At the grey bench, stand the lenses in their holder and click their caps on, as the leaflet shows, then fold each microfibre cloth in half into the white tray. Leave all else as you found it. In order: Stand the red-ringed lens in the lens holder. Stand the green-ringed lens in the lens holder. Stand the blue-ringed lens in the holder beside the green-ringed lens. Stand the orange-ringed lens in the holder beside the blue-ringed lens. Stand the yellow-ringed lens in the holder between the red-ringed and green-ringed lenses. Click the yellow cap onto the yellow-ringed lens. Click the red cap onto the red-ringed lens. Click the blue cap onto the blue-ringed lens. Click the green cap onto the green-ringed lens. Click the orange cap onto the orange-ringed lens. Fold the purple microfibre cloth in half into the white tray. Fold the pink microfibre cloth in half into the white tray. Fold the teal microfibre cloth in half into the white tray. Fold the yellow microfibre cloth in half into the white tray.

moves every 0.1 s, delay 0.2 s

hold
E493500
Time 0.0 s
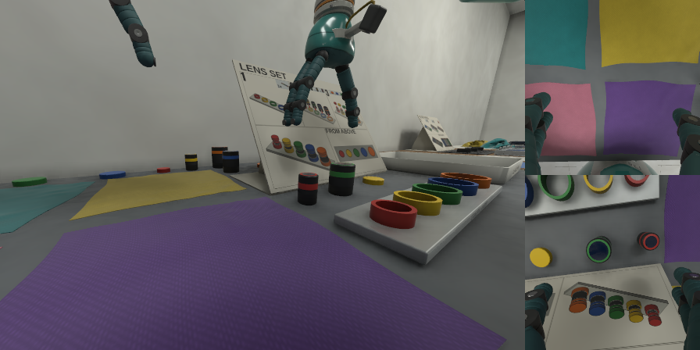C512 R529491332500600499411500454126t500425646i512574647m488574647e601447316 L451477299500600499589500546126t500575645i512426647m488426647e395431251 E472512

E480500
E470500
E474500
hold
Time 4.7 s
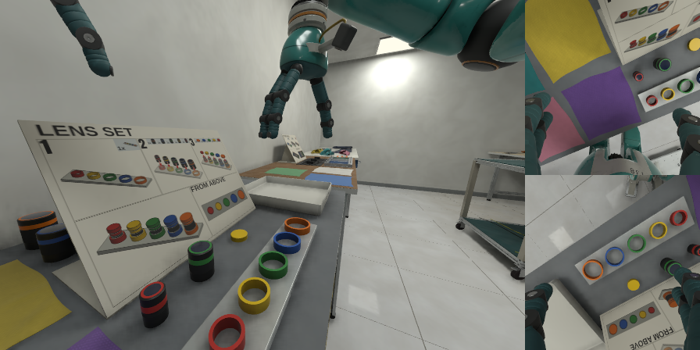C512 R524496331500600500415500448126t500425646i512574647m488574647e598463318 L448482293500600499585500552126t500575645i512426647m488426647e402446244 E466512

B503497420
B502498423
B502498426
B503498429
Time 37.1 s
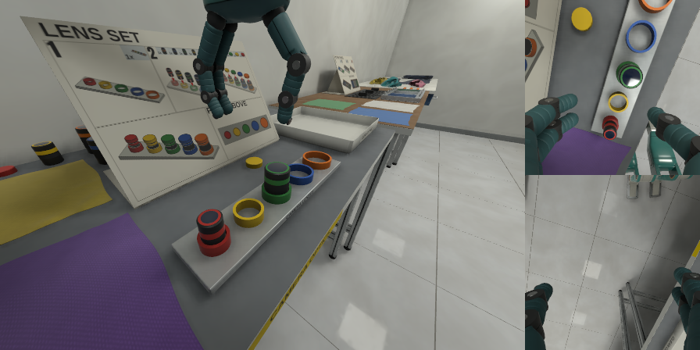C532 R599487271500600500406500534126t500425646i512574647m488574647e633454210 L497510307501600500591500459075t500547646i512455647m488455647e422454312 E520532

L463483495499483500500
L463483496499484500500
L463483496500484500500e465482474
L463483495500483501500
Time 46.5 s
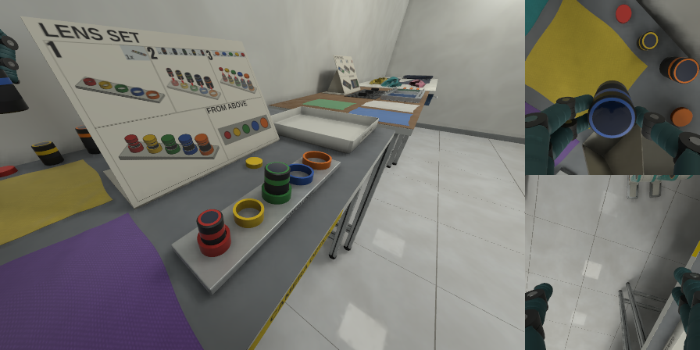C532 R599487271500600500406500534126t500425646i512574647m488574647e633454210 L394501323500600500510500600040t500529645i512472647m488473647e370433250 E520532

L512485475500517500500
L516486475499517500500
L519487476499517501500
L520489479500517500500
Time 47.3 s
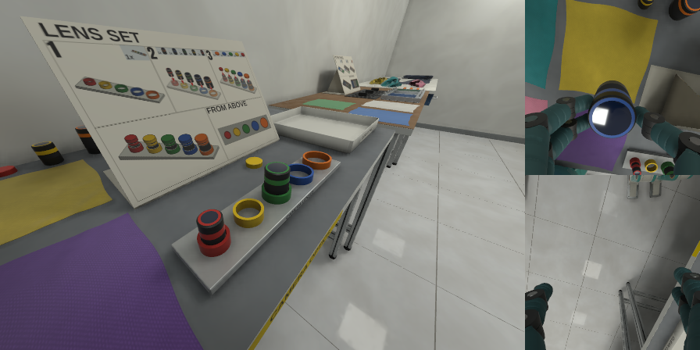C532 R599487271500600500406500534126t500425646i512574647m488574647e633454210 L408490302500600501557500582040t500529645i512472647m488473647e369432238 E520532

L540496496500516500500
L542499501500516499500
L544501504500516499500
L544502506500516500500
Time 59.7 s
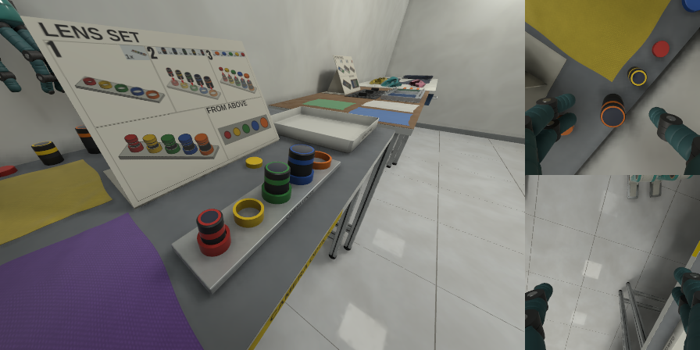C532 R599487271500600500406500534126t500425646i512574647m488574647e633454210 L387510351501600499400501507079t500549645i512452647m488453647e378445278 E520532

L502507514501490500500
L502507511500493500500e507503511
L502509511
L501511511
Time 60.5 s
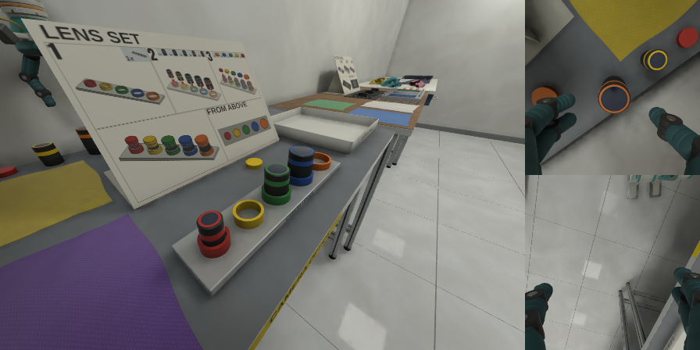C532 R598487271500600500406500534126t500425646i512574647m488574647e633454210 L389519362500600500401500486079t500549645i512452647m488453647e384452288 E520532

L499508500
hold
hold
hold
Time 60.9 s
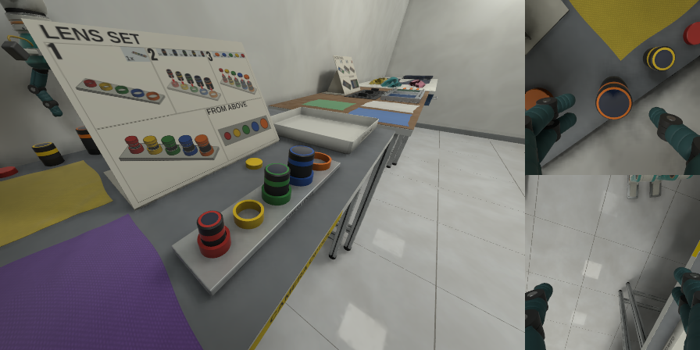C532 R599487271500600500406500534126t500425646i512574647m488574647e633454210 L388524362500600500401500486079t500549645i512452647m488453647e384453288 E520532

L499504502
L498509504
L499512504
L499513503
L499513502
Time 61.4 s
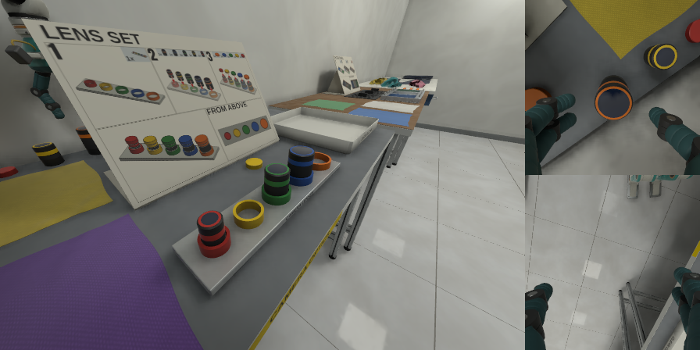C532 R599487271500600500406500534126t500425646i512574647m488574647e633454210 L388526363500600500401500486079t500549645i512452647m488453647e385454289 E520532

L500513501
L500513500
L500513500
L500512500
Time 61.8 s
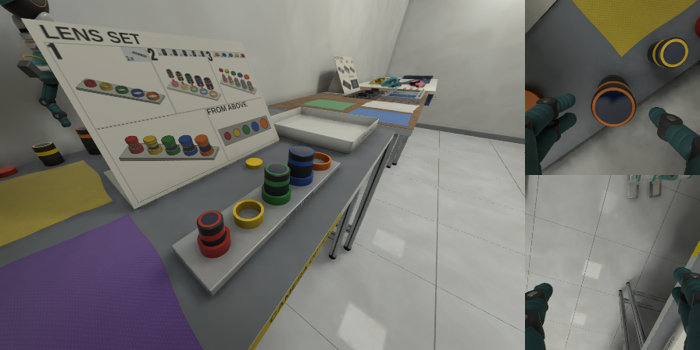C532 R599487271500600500406500534126t500425646i512574647m488574647e633454210 L388531364500600500401500486079t500549645i512452647m488453647e386457291 E520532

L500511500
L500507500
hold
hold
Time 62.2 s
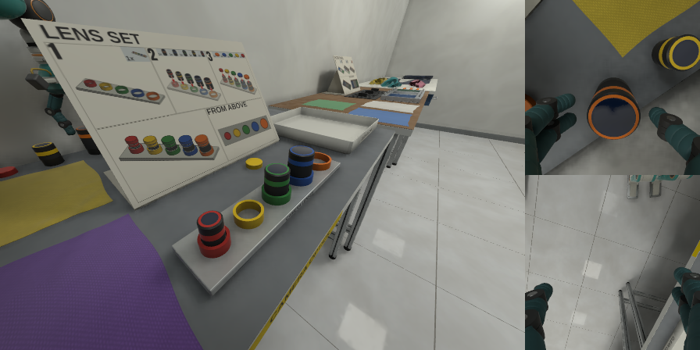C532 R599487271500600500406500534126t500425646i512574647m488574647e633454210 L388537364500600500401500486079t500549645i512452647m488453647e387459291 E520532

Lt500495500i500504500m500504500
Lt500494500i500505500m500505500
Li500505500
Lt500496500i500505500m500505500
Lt500496500i500505500m500505500
Lt500496500i500505500m500505500
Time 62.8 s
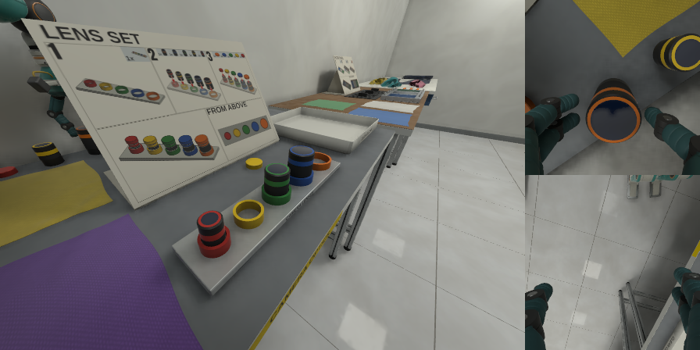C532 R599487271500600500406500534126t500425646i512574647m488574647e633454210 L388538364500600500401500486069t500543645i512457647m488457647e387460291 E520532

Lt500495500i500505500m500505500
Lt500495500i500505500m500505500
Lt500495500i500505500m500505500
Lt500495500i500505500m500505500
Lt500500501i500505500m500505500
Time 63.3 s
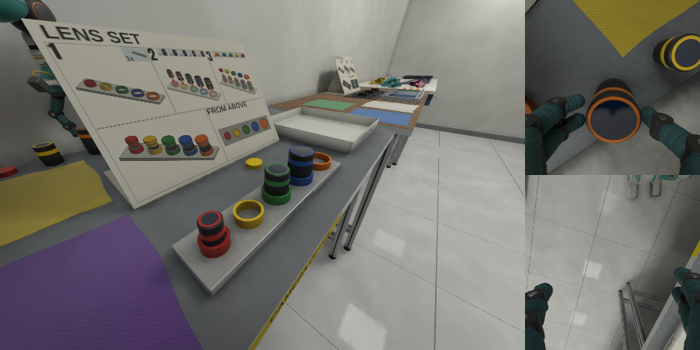C532 R599487271500600500406500534126t500425646i512574647m488574647e633454210 L388537364500600500401500486058t500538645i512463647m488463647e387460291 E520532

L500500500t500501500i500505500m500505500
Li500505500m500505500
Li500505500m500502500
Lt500497499i500501499m500502499
Lt500492499i500503499m500504499
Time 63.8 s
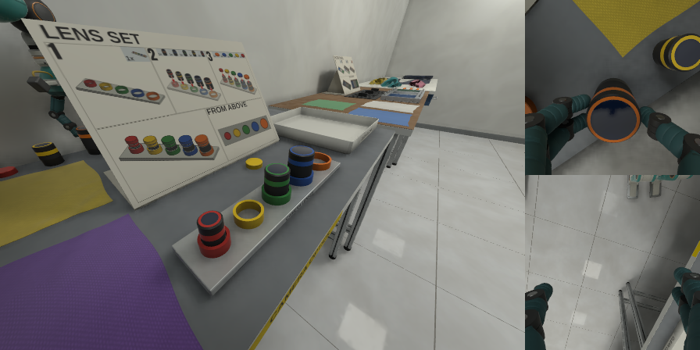C532 R599487271500600500406500534126t500425646i512574647m488574647e633454210 L388538364500600500401500486049t500536645i512470646m488470647e387460291 E520532

Lt500489498i500505498m500506498
Lt500491499i500506499
Lt500491499i500507499m500507499
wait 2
L500492500t500487497i500510498m500510498
L501484499t500483496i500513497m500513497
L501473499
L501466498t500482496i500514497m500514497
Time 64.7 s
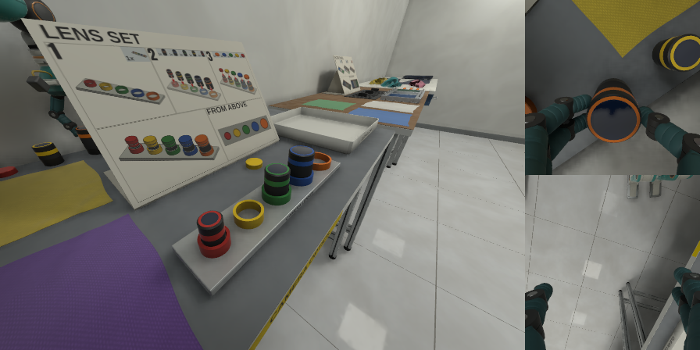C532 R598487271500600500406500534126t500425646i512574647m488574647e633454210 L388536364500600500401500486047t500534645i512471647m488471647e386458291 E520532

L499461492
L498462484500501500500
L497470480500507500500
L498478479500515500500
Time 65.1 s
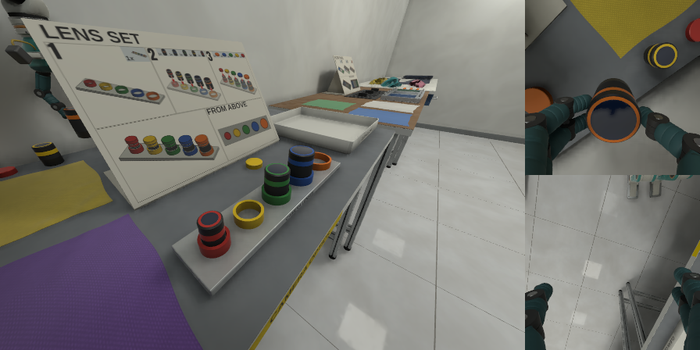C532 R599487271500600500406500534126t500425646i512574647m488574647e633454210 L388523362500600500401500486046t500534645i512471647m488471647e384453288 E520532

L497483477500518500500
L496485473500518500500
L496485470500518500500
L495485469499518500500
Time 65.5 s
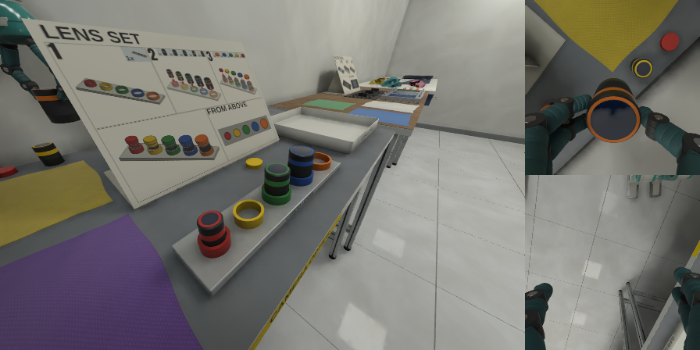C532 R599487271500600500406500534126t500425646i512574647m488574647e633454210 L387512353500600500400500505046t500534645i512471647m488471647e378446278 E520532

L496485468499518500500
L498486468500518500500e492486469
L501486469500518500500e493490470
L503486470499517500500
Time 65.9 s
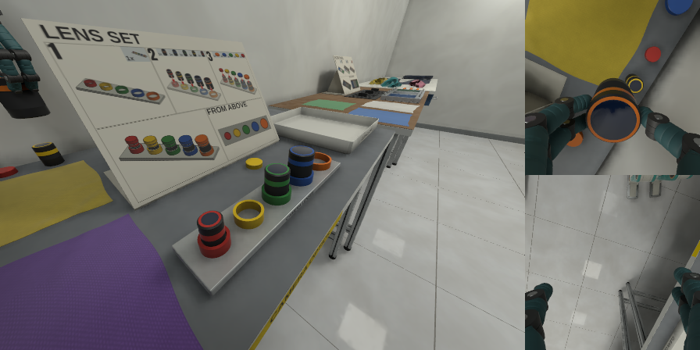C532 R599487271500600500406500534126t500425646i512574647m488574647e633454210 L385506339500600500405500532046t500534645i512471647m488471647e373438265 E520532

L505486473499517500500
L508489475500518500500
L511490477500518500500
L512489478499518500500
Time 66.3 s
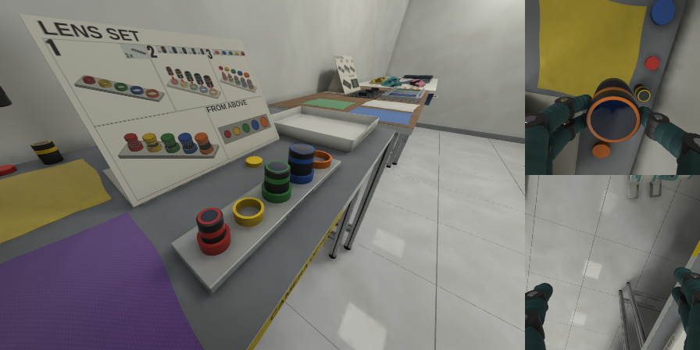C532 R599486271500600500406500534126t500425646i512574647m488574647e633453210 L386499326500600500417499556046t500534645i512471647m488471647e371433253 E520532

L514490479499518500500
L516490480500518500500
L517490481500518500500e498500487
L518490481499518500500e497502489
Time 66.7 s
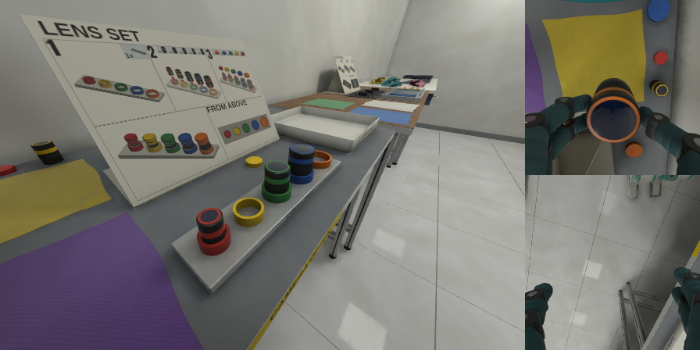C532 R599486271500600500406500534126t500425646i512574647m488574647e633453210 L392495315499600500439499579046t500534645i512471647m488471647e370430243 E520532

L519491482499517499500
L519492483500517499500
L520493485500518500500
L522493487500518500500
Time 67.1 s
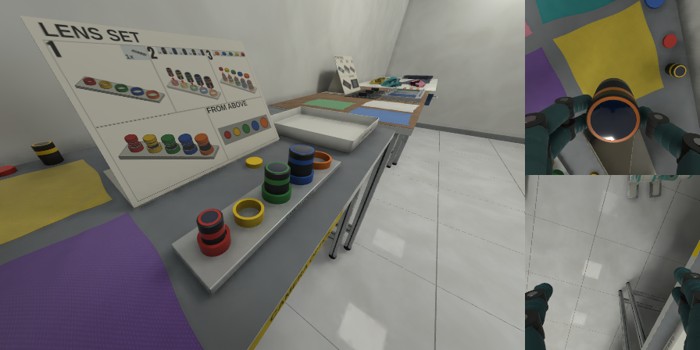C532 R599487271500600500406500534126t500425646i512574647m488574647e633454210 L400491307500600500463500593046t500534645i512471647m488471647e369430238 E520532

L524494489499518500500
L526494491499518500500
L529495494500518500500
L533496495500518500500
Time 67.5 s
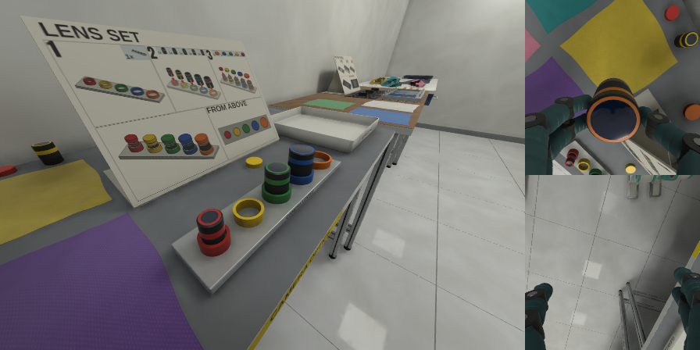C532 R599487271500600500406500534126t500425646i512574647m488574647e633454210 L410488301500600500490500599046t500534645i512471647m488471647e369431239 E520532

L535498498500517500500
L536499502500517500500
L537500504500518500500
L537500504500518499500
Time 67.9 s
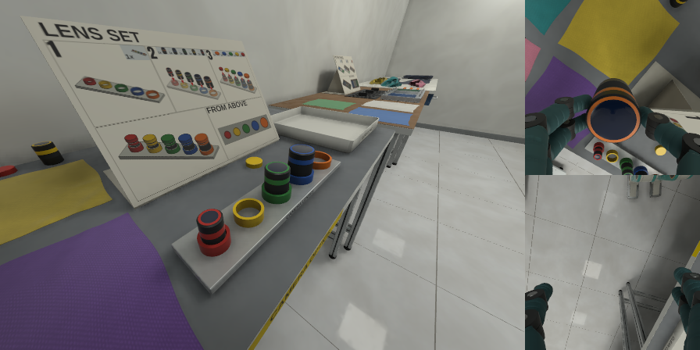C532 R599487271500600500406500534126t500425646i512574647m488574647e633454210 L423487300499600500514500599046t500534645i512471647m488471647e370432247 E520532

L537501504500518499500
L537501505500518500500
L537501506500518500500
L536502508500518500500e523509541
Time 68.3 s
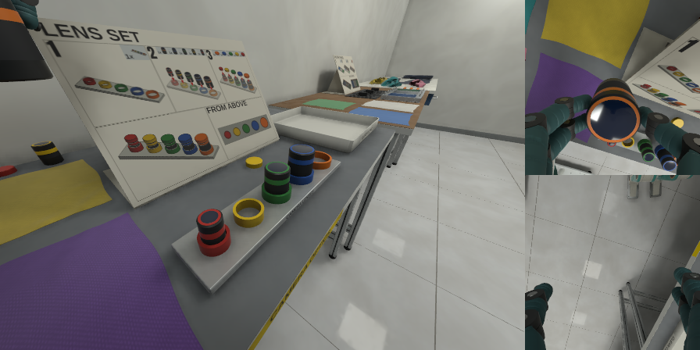C532 R599487271500600500406500534126t500425646i512574647m488574647e633454210 L439488301500600500540500592046t500534645i512471647m488471647e374435265 E520532

L538503510500517500500e526507540
L540504511500517500500
L540505513500517499500
L540507515500516499500
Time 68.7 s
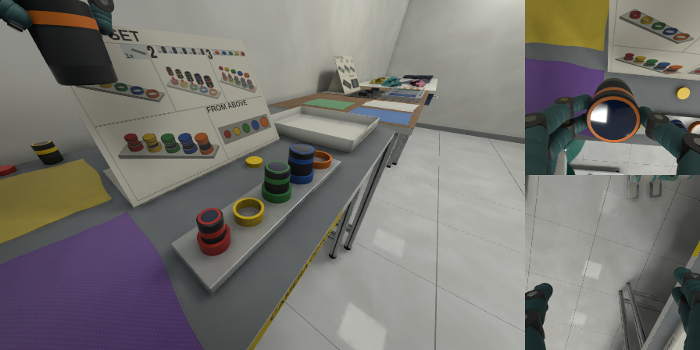C532 R599486271500600500406500534126t500425646i512574647m488574647e633453210 L458489306500600500566500575046t500534645i512471647m488471647e388440289 E520532

L540507516500516500500
L540507517500516500500
L540507517501516500500
L540507517501516499500
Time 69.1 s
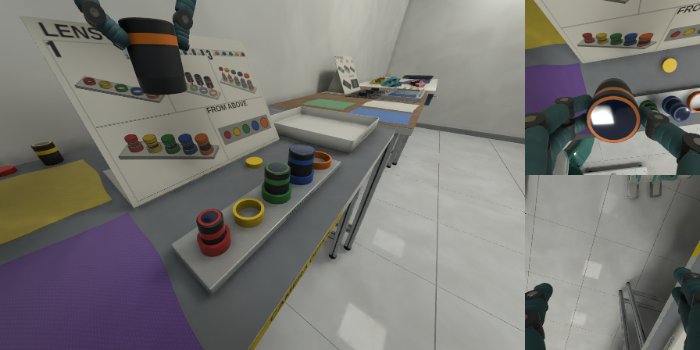C532 R599487271500600500406500534126t500425646i512574647m488574647e633454210 L473492311500600500581500559046t500534645i512471647m488471647e400445300 E520532

L539508517500516499500
L539508517500516500500
L540507517501516500500
L540507517501517499500
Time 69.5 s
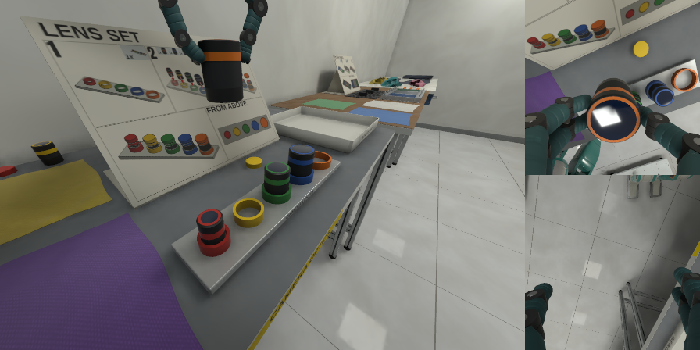C532 R599487271500600500406500534126t500425646i512574647m488574647e633454210 L491496319500600499593500537046t500534645i512471647m488471647e418449309 E520532

L539508517500517499500e539503506
L539508517501516500500
L540507517501516500500
L538509516500516499500
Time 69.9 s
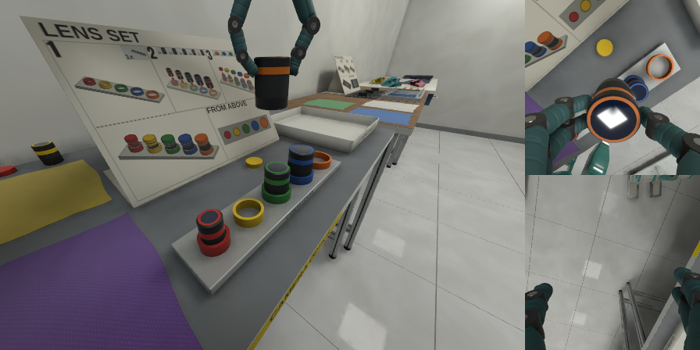C532 R598487271500600500406500534126t500425646i512574647m488574647e633453210 L511501328500600499600500509046t500534645i512471647m488471647e441453314 E520532

L533509515501516499500
L528511512501515499500
L521511509501511499500
L514511507501506500500
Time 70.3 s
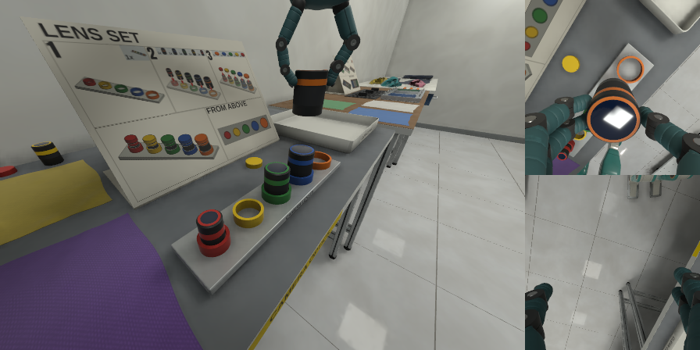C532 R599487271500600500406500534126t500425646i512574647m488574647e633454210 L525505334500600499599500487046t500534645i512471647m488471647e454455314 E520532

L511512505500503500500
L509514504
L506516503
L504517502
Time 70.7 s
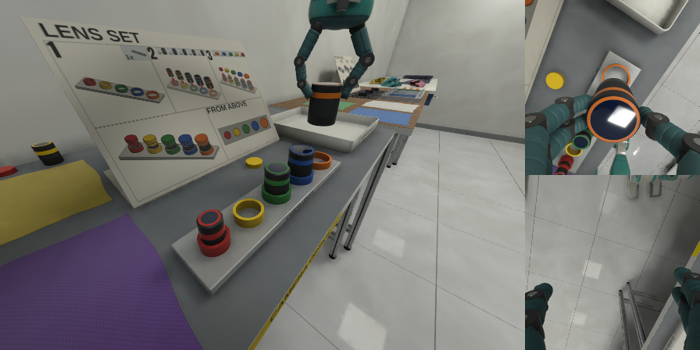C532 R599487271500600500406500534126t500425646i512574647m488574647e633454210 L533511337500600499597500476046t500534645i512471647m488471647e463458312 E520532

L502517500
L500517500
L500518500
L500518500
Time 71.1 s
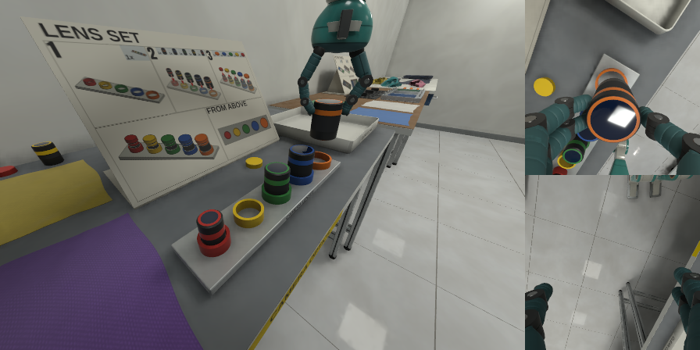C532 R599487271500600500406500534126t500425646i512574647m488574647e633454210 L535519338500600500597500476046t500534645i512471647m488471647e464462312 E520532

L500516500
L500513500
L500507500
hold
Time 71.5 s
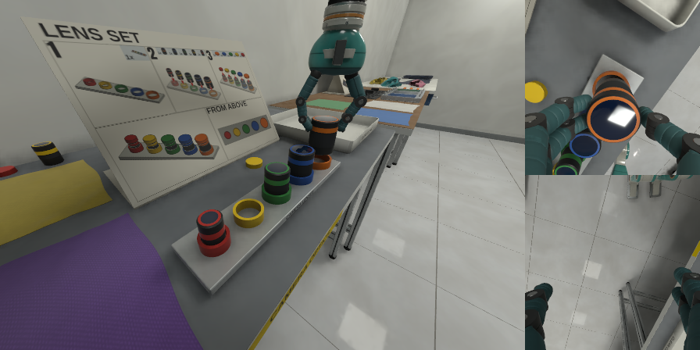C532 R599487271500600500406500534126t500425646i512574647m488574647e633454210 L535526338500600500597500476046t500534645i512471647m488471647e464466312 E520532

hold
hold
L499501500
L497502500
L497504500
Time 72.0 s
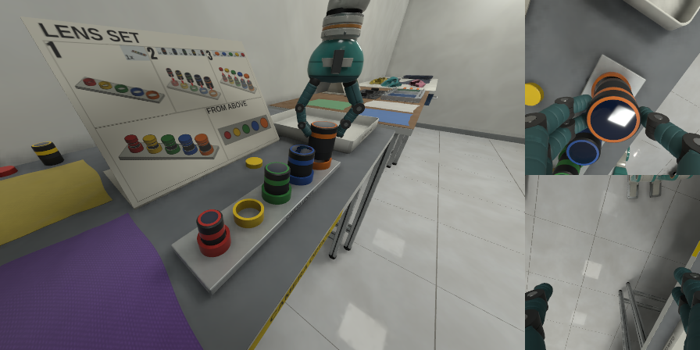C532 R599487271500600500406500534126t500425646i512574647m488574647e633454210 L535528338500600500597500476046t500534645i512471647m488471647e464467312 E520532

L499504500
L500505500
L500505500
L500505500
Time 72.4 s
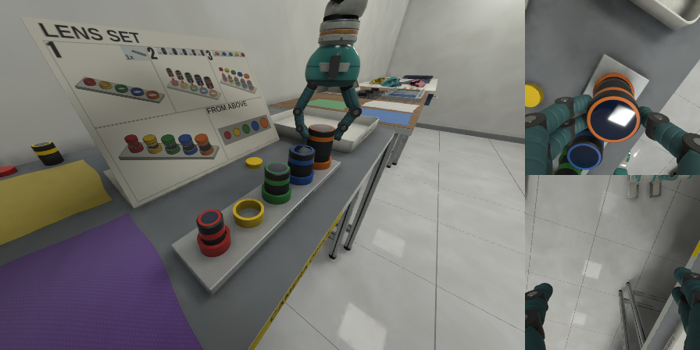C532 R599487271500600500406500534126t500425646i512574647m488574647e633454210 L534530338500600500597500476046t500534645i512471647m488471647e464468312 E520532

L501504500
L501504500
L500504500
hold
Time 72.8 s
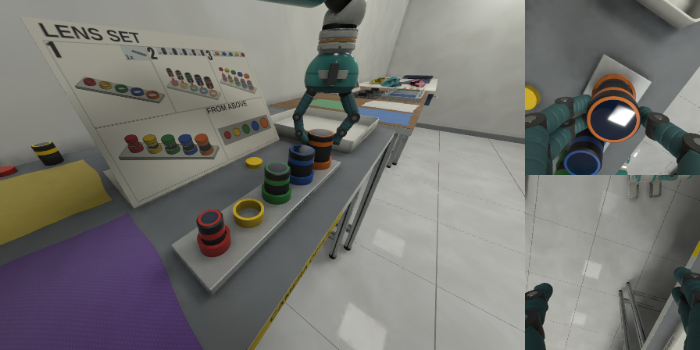C532 R599487271500600500406500534126t500425646i512574647m488574647e633454210 L534533338500600500597500476046t500534645i512471647m488471647e464469312 E520532

hold
Lt500487497i500510497m500511497
Lt500496499i500504499m500504499
Lt500501500i500499500m500499500
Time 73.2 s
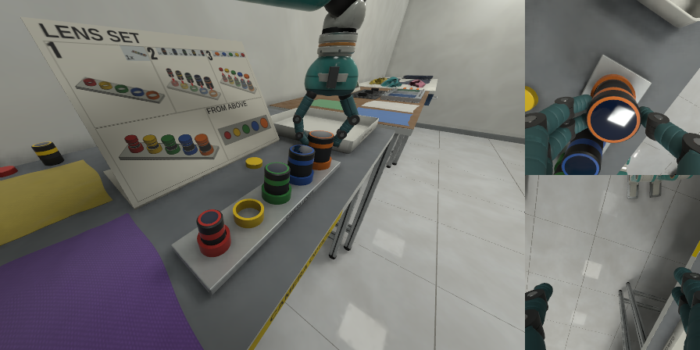C532 R599487271500600500406500534126t500425646i512574647m488574647e633454210 L534534338500600500597500476046t500534645i512471647m488471647e464469312 E520532

L500500500t500502500i500497500m500497500
Lt500502500i500496500m500496500
Lt500503500i500495500m500495500
Lt500510500i500488500m500488500
Lt500508500i500490500
Lt500504500
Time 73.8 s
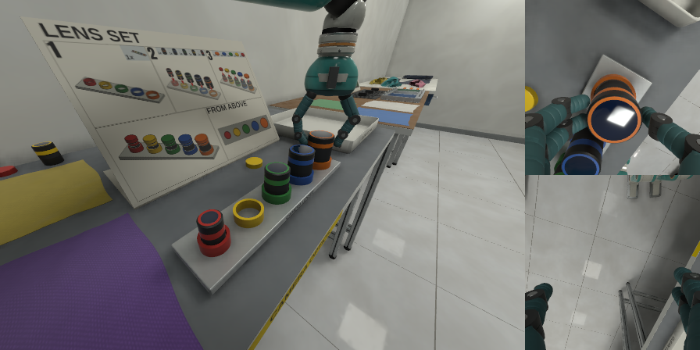C532 R599487271500600500406500534126t500425646i512574647m488574647e633454210 L534534338500600500597500476054t500538645i512467646m488467647e464469312 E520532

Lm500497500
L500498500t500497500i500501500m500502500
L500492500t500496500i500504500m500504500
L500484499t500497500i500502500m500502500
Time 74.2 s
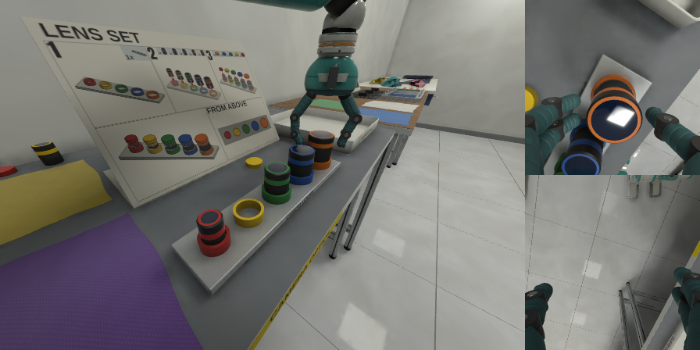C532 R599487271500600500406500534126t500425646i512574647m488574647e633454210 L534534338500600500597500476070t500545646i512458646m488457647e464469312 E520532

L500475499t500495500i500504500m500504500
L498468499t500499500i500499500m500499500
L491465496500499500500t500501500i500499500m500499500
L483466492500497500500
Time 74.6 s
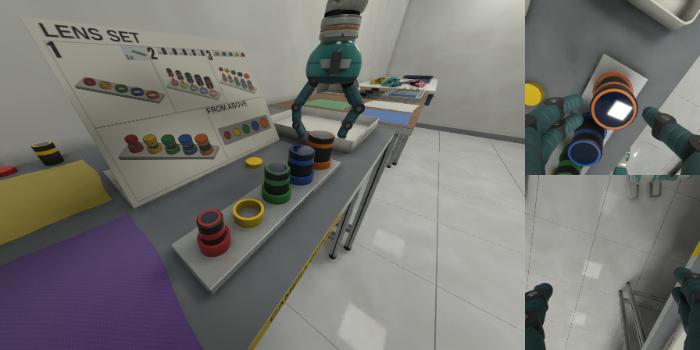C532 R599487271500600500406500534126t500425646i512574647m488574647e633454210 L534527338500600500597500476064t500541646i512460646m488460647e464466312 E520532

L474472489500491500500
L468478486500486500500
L464484484499484500500
L463487483499485500500
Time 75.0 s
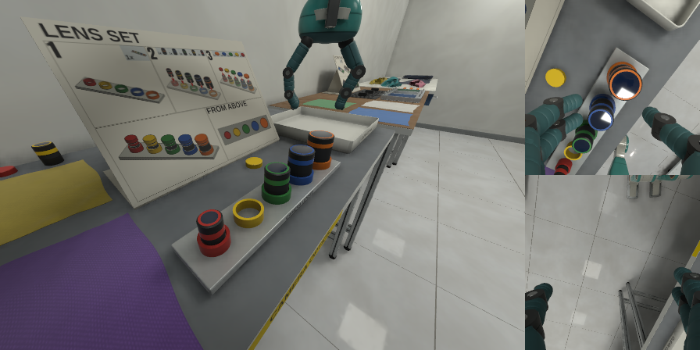C532 R599487271500600500406500534126t500425646i512574647m488574647e633454210 L527513335500600501598500482065t500541646i512460646m488460647e455459314 E520532

L462488483499485501500
L461488483500485501500
L461489482499486500500
L461489482499486500500
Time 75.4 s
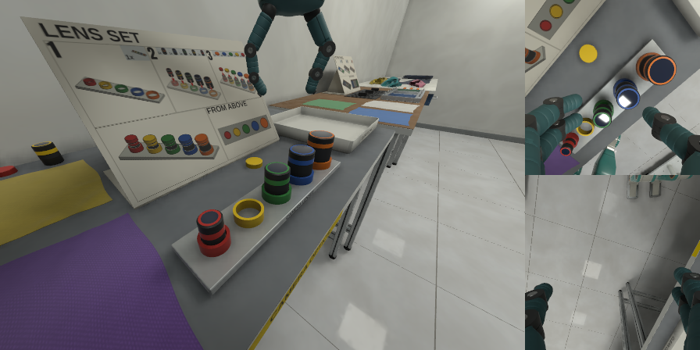C532 R599487271500600500406500534126t500425646i512574647m488574647e633454210 L508505327500600501600500509065t500542646i512460646m488460647e433454314 E520532

L462489483499485501500
L462488483499485500500
L461488483499486500500
L461488482500486501500
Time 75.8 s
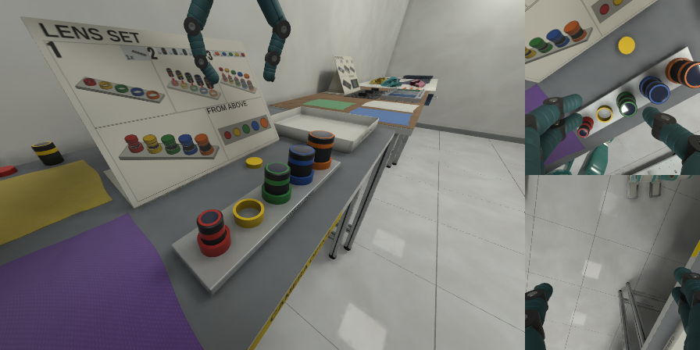C532 R599487271500600500406500534126t500425646i512574647m488574647e633454210 L491500319500600501595500531065t500542646i512460646m488460647e415451309 E520532

L461489482500486501500
L462489483499486500500
L462488483499485500500
L461489484499485500500
